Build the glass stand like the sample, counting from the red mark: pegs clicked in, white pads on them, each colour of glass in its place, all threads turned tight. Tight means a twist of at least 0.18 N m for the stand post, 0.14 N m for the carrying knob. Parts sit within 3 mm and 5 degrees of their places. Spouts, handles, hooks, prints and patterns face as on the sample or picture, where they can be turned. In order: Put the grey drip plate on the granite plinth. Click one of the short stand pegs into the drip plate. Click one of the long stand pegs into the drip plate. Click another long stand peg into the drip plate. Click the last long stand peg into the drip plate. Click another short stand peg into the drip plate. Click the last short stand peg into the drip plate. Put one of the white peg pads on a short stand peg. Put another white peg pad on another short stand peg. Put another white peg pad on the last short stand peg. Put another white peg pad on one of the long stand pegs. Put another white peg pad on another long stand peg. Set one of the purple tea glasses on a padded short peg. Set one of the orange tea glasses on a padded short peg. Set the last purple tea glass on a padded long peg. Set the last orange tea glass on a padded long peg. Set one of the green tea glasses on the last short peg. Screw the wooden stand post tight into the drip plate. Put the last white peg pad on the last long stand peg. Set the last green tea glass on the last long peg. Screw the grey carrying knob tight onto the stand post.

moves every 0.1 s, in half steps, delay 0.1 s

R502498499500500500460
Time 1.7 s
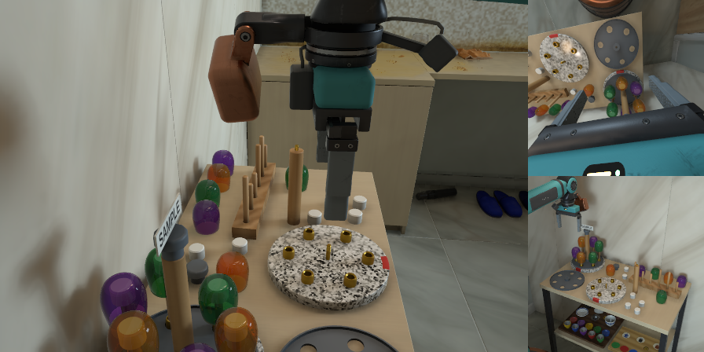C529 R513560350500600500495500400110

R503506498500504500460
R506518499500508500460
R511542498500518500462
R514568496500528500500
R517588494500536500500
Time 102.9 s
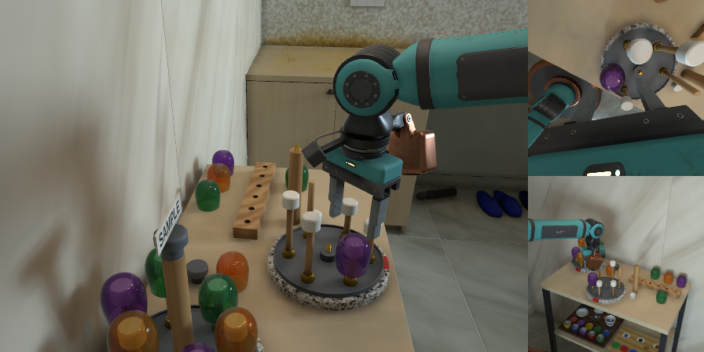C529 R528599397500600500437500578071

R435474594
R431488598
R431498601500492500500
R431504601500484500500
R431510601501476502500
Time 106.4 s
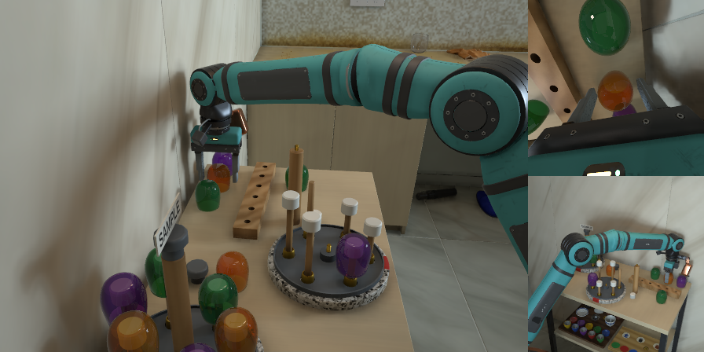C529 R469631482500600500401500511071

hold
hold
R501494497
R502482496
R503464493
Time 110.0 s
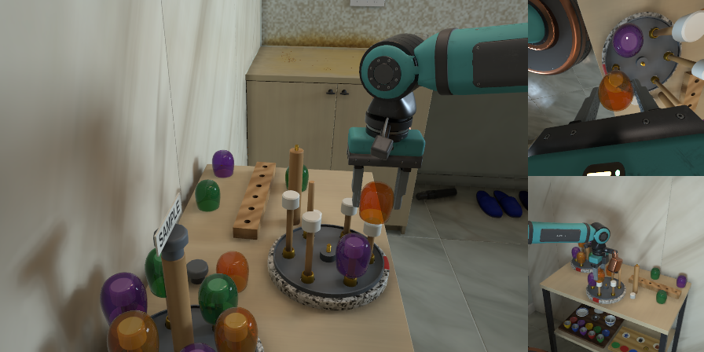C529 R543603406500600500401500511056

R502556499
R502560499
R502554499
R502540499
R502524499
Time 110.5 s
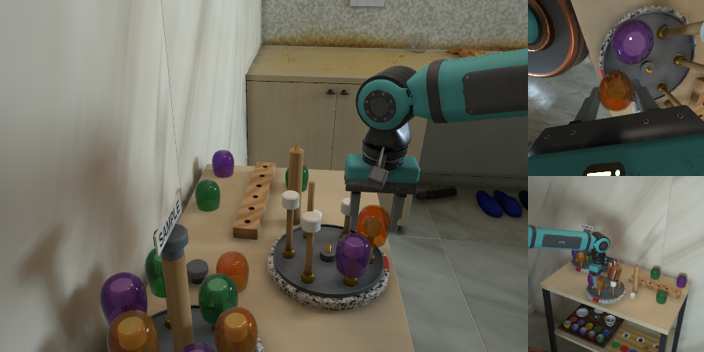C529 R543616406500600500401500511056

R502512499
hold
hold
R502500499500500500511
hold
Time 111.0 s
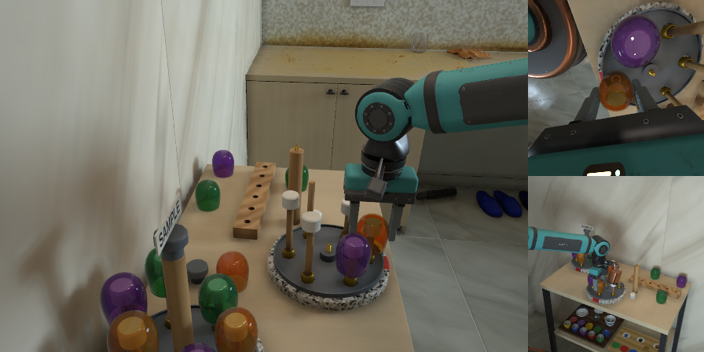C529 R543618406500600500401500511065

hold
hold
R502494499
R502484499
R502466499
R502436499
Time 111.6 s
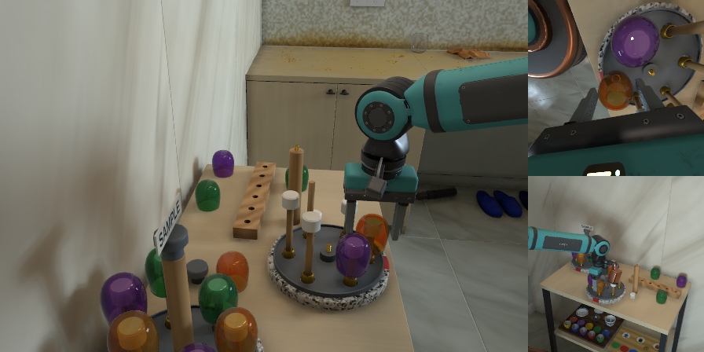C529 R543615406500600500401500511067

R498410504
R487404517
R473412536500500500504
R453430561
R439444580
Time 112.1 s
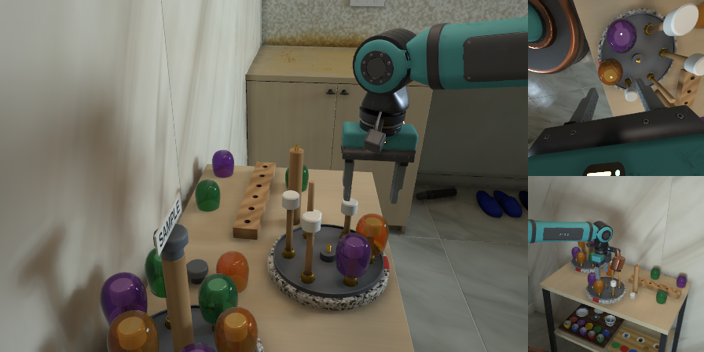C529 R537596414500600501401500511071

R430460592
R426472597
R423482601
R422488599
R423492601
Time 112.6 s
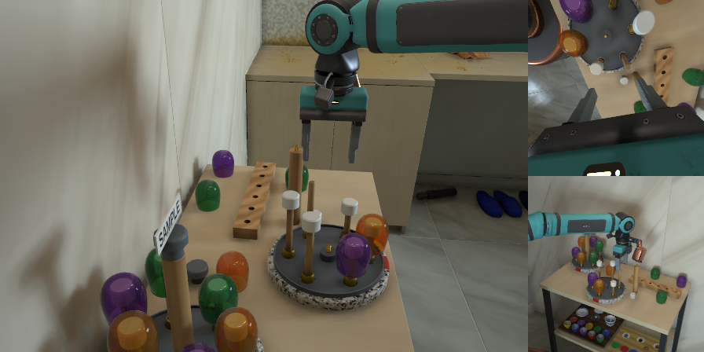C529 R522591434500600500401500511071

R423496601
R422498599
R422502599
R422504599
R423508601
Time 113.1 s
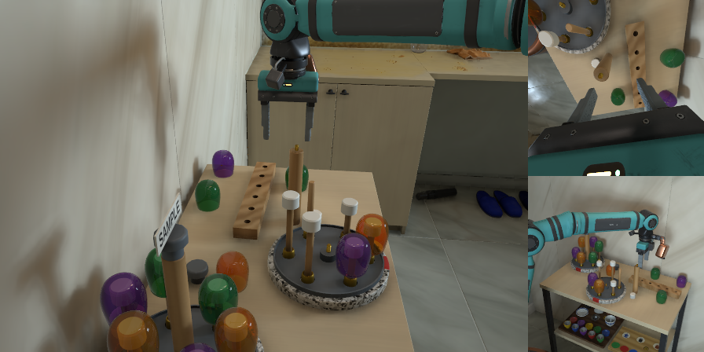C529 R502592459500600500401500511071

R424510598
R424514598
R423520596
R426526597
R426534594
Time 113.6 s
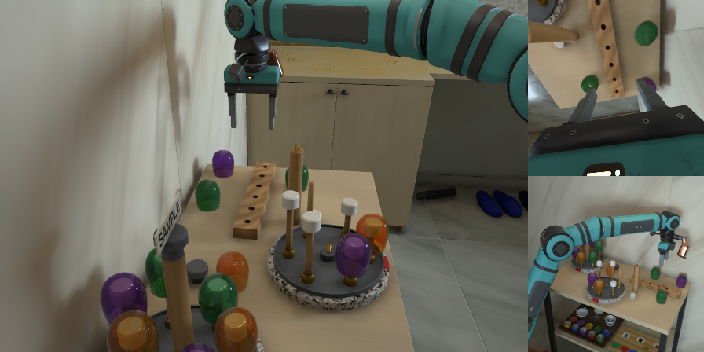C529 R484596482500600500401500511071

R430542592
R435556585
R443568575
R456576555
R471576537
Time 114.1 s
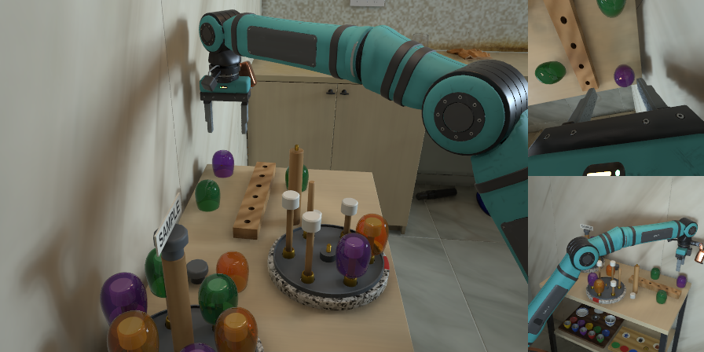C529 R471611499500600500401500511071

R485562518
R495542508
R500520500
hold
hold
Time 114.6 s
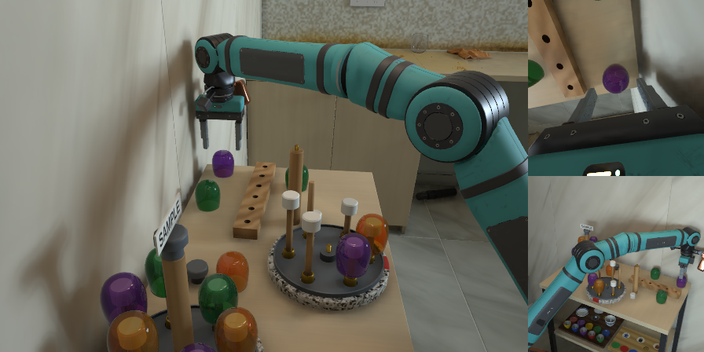C529 R470619501500600500401500511071

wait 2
R502522499
R502544499
R502562499
R502558499
R503540498
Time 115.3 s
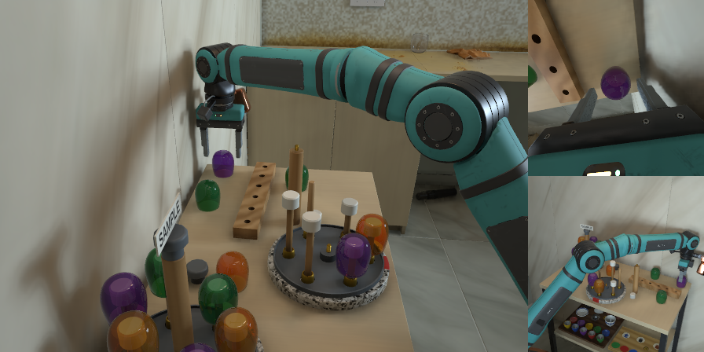C529 R470629501500600500401500511071

R502520499500500500482
hold
hold
hold
R502494496
R503484493
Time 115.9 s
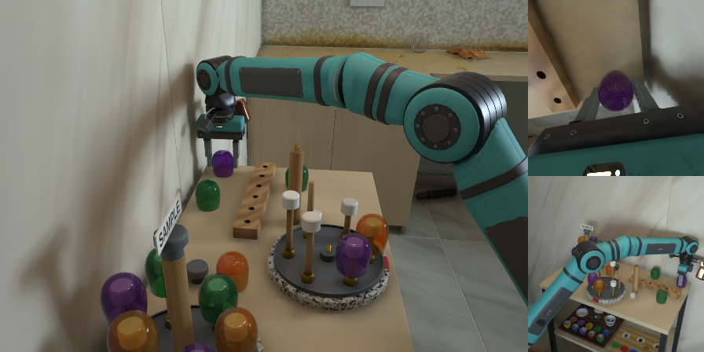C529 R470631501500600500401500511056

R506470487
R515448467500498500500
R524434443500496500500
R534428421
R540430408500496500500
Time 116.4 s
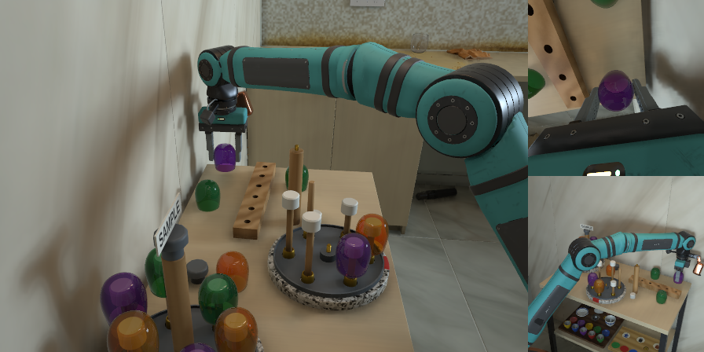C529 R473621493500600500400500509056

R544438400500496500500
R545442397500496500500
R545446393500496500500
R546446395498496501500
R545448393498496501500
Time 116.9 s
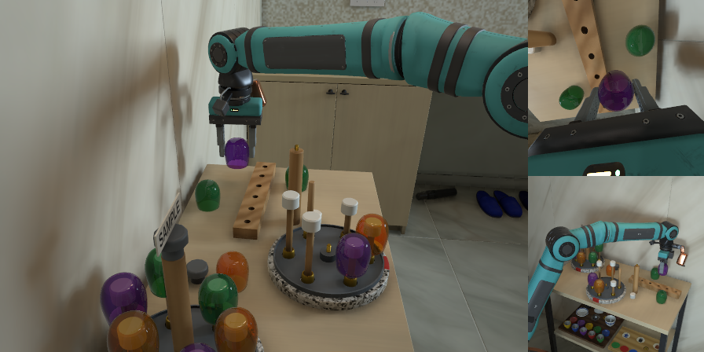C529 R484608468500600500400500506056

R545450393500496500500
R546452392500496500500
R546452392499496498500
R546452392499494498500
R546452392
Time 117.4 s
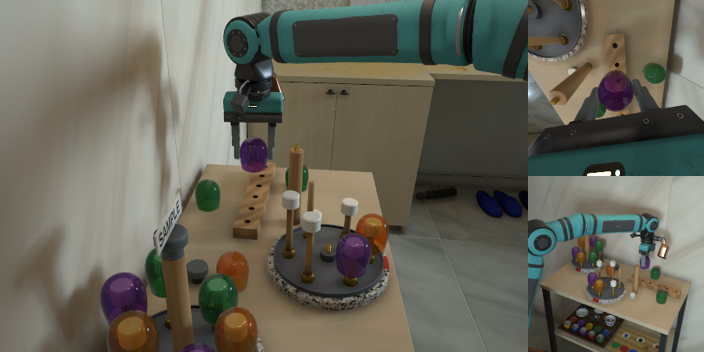C529 R493599446500600500400500503056

R546452392500496500500
R546452392498496501500
R545454393498496501500
R544460396498496501500
R540474405500496500500
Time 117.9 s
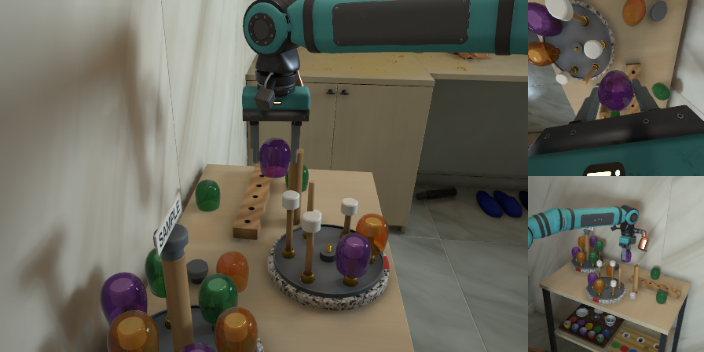C529 R503588420500600500400500499056

R535490420
R523506446
R514514470
R506512487
R502504496500498500500
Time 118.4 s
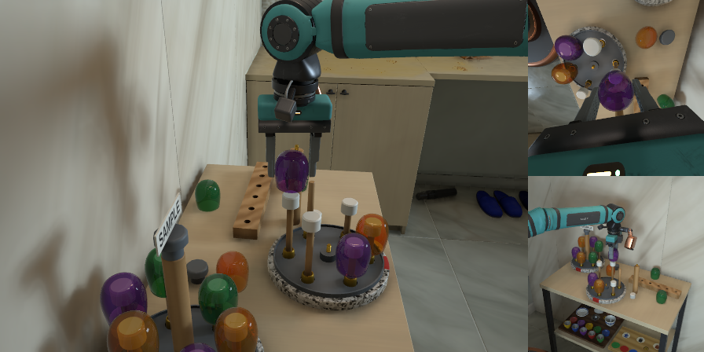C529 R507590411500600500400500498056

hold
hold
hold
R501512494
R500528493
R500548496
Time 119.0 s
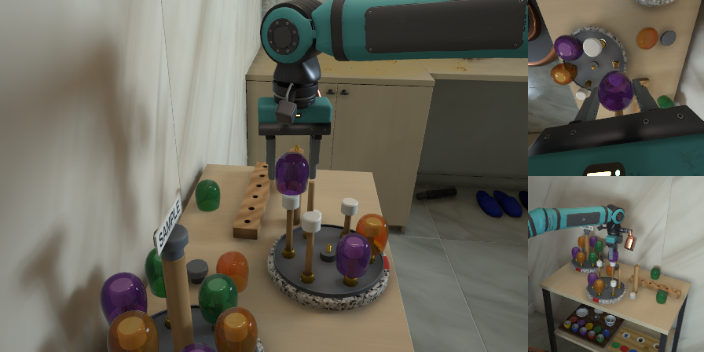C529 R507592410500600500400500498056

R501558497
R502560499
R503554498
R503538498
R502524499
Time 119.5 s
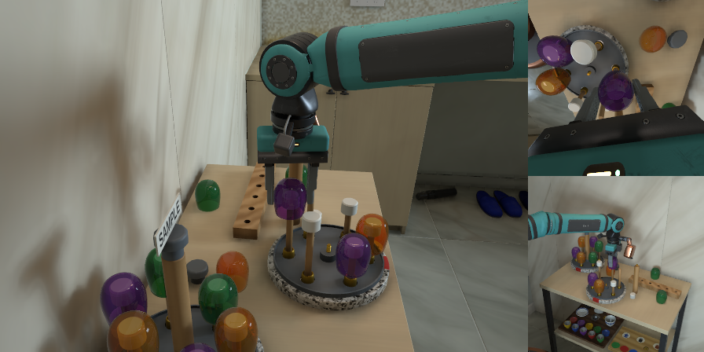C529 R507605410500600500400500498056

R501510497
hold
hold
hold
R502500499500500500511
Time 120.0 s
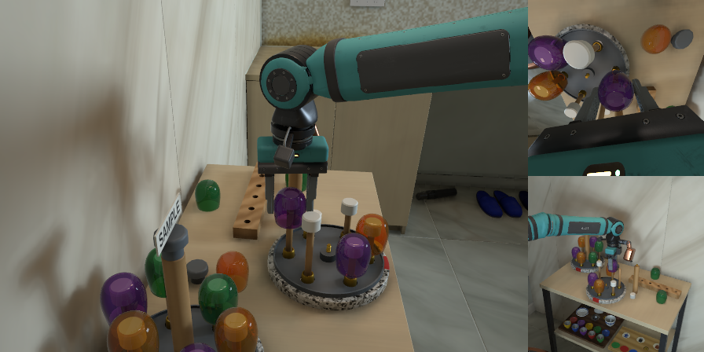C529 R507607410500600500400500498056

hold
hold
hold
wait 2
R503494498
R503482498
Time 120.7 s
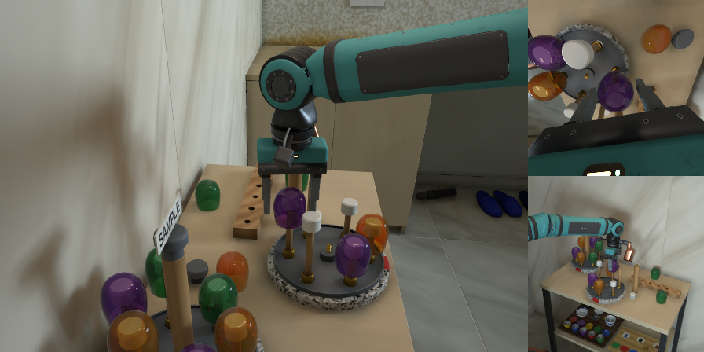C529 R507607410500600500400500498067

R503468498
R501442497
R498424497500496500500
R484422489500490500500
R466440479500482500504
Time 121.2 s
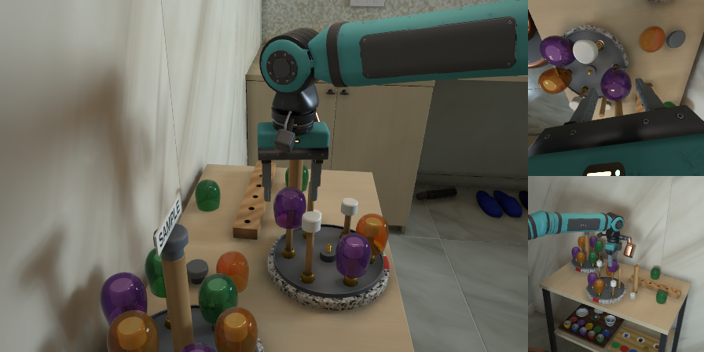C529 R507597410500600500400500496067

R436470464500474500500
R417498452500470500500
R408528449500466500500
R417552452498464501500
R435578463498464501500
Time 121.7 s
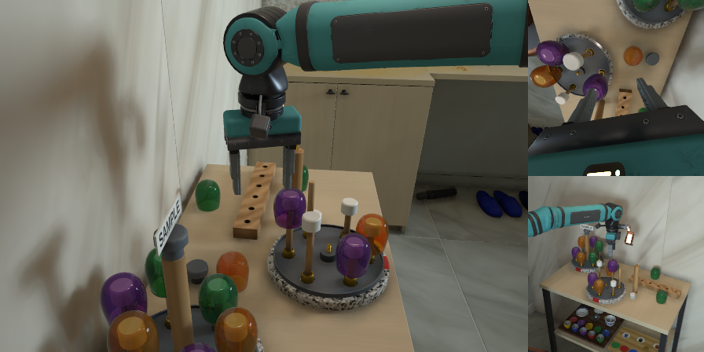C529 R491594402500600501403501475071

R456594473498466501500
R473598483500468500500
R488586491501472502500
R497564495501480502500
R501542497499488503500
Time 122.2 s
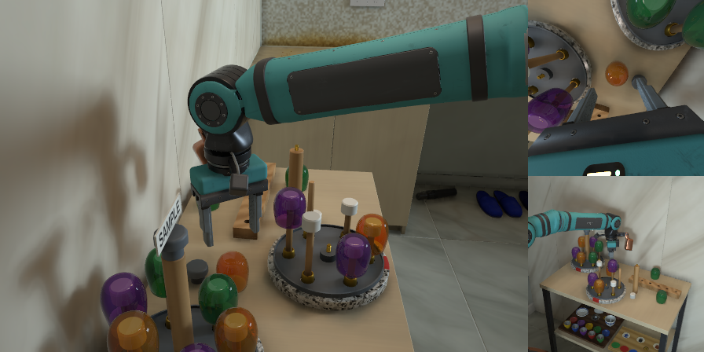C529 R482615397500600500413501452071

hold
R502506499500498500500
hold
hold
hold
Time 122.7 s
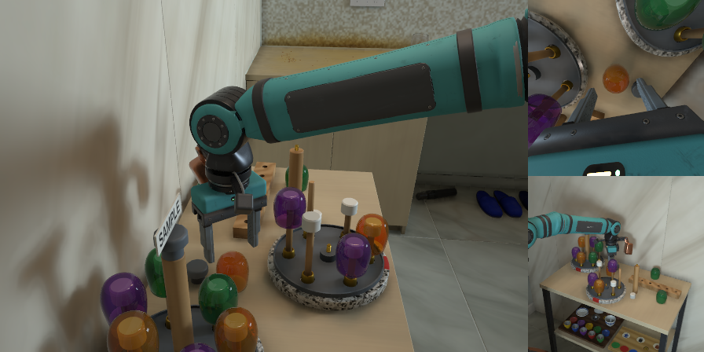C529 R482619397500600500414500448071

R502520499
R502546499
R502562499
R502560499
R502540499
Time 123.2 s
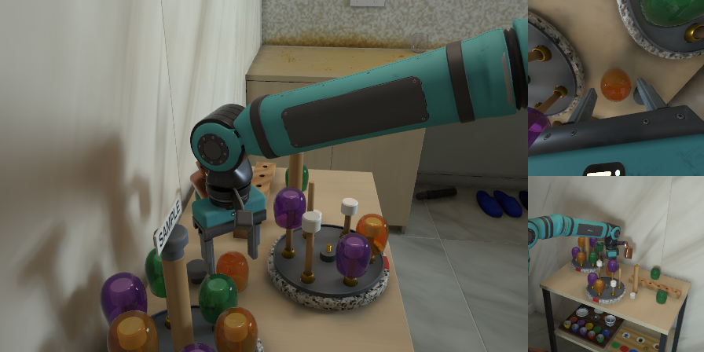C529 R482628397500600500414500448071

R502520499500500500482
hold
hold
hold
R502496499501498502500
R502484499501496502500
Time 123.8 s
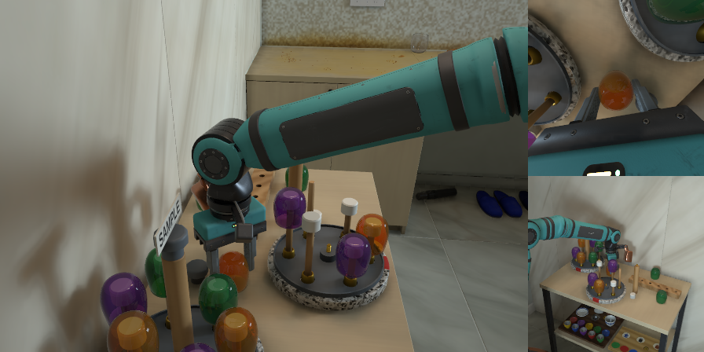C529 R482631397500600500415500448056

R503468498500492500500
R505436497500484500500
R508410498500476500500
R515388498500470500500
R526380496500466500500
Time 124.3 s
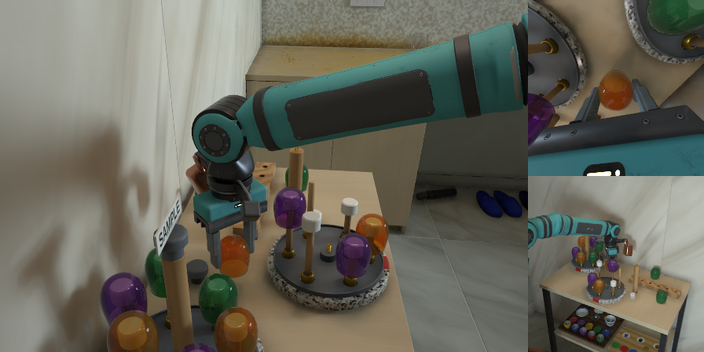C529 R483617397500600500422500437056

R539380495500464500500
R551386492500464500500
R567398492500466500500
R584410491500466500500
R597426490500466500500
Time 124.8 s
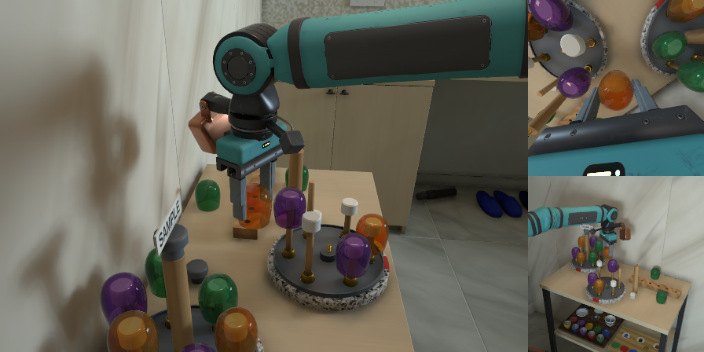C529 R495593396500600500443500418056

R600444488500468500500
R590474490500472500500
R574500490500476500500
R546518495500482500500
R524522497499488498500
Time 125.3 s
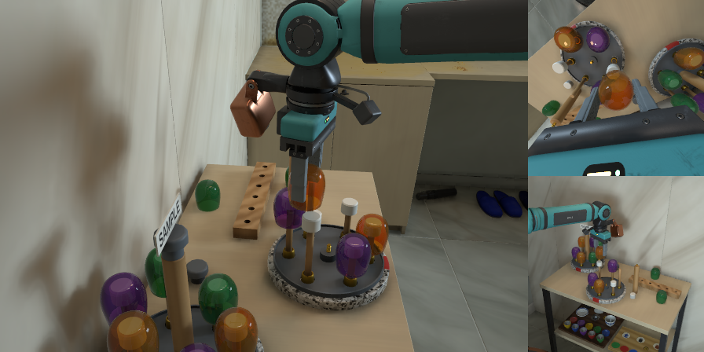C529 R514589394499600500462500407056

R509516499
hold
hold
hold
R502510499
R501526497
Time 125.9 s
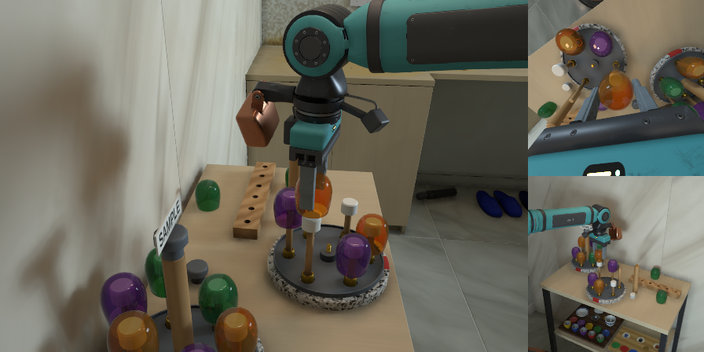C529 R514590394500600499464500407056

R501548497
R503558498
R503560498
R503554498
R502538499
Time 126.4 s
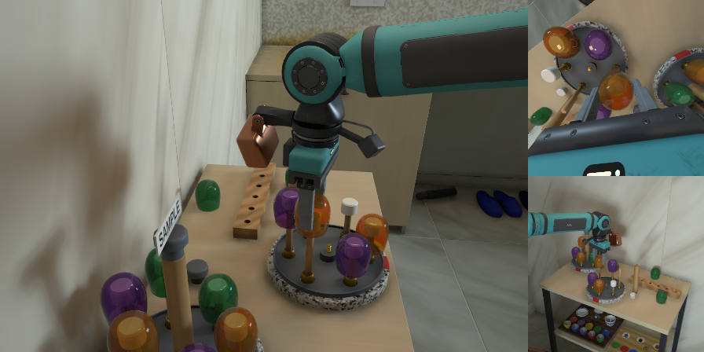C529 R514602394500600499464500407056

R502524499
R502510499
hold
hold
R502500499501500502511
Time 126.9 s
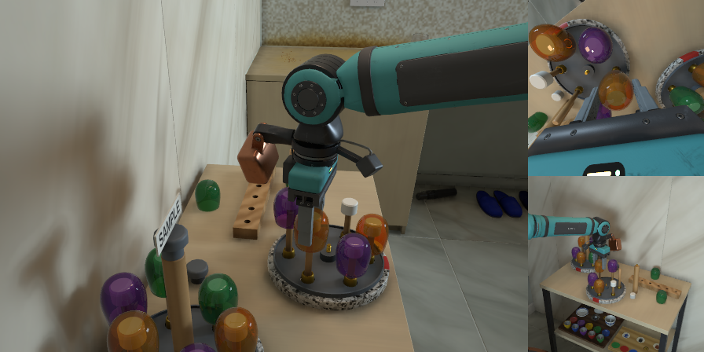C529 R514606394500600499464500407056

hold
hold
hold
R502490499
R502476499
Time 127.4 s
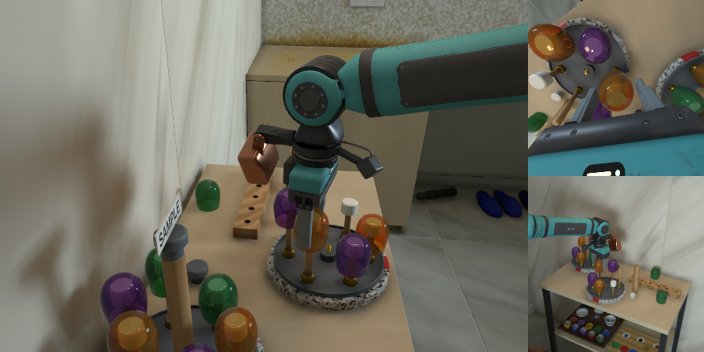C529 R514607394500600500464500407067

R502456499
R502434499500498500500
R501424513500492500500
R502426538500482500500
R502442569500470500504
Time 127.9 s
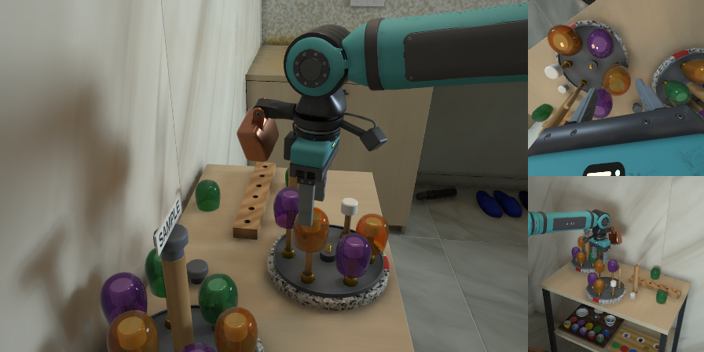C529 R514594396499600500468500405067

R503458597500462500500
R503472613502458499500
R504482622502458499500
R505488623502458499500
R505494623500458500500
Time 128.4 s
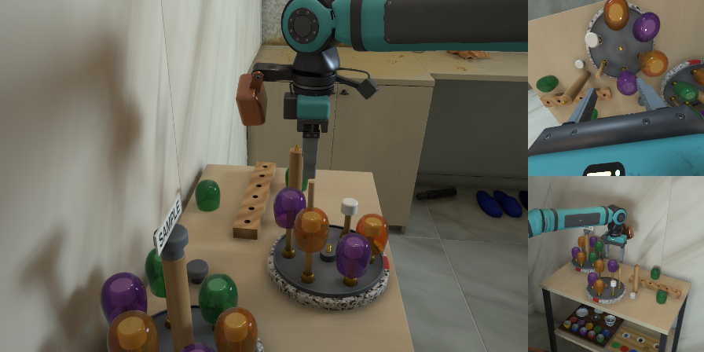C529 R515587424500600500502500400071

R505496623500458500500
R504498622502456499500
R504502622502456499500
R504508622502458499500
R503518620500458500500
